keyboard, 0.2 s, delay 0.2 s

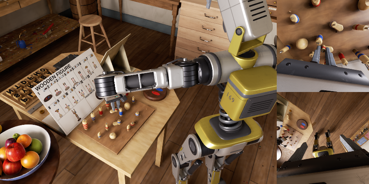R 392 437 1089, 0 100 0, 96 0 27, 110. L -123 927 866, 0 100 0, -90 0 -44, 17. Base. Camera 983, 0 68 73, 100 0 0

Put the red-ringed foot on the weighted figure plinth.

L> d4 r12 w3 q4 x17
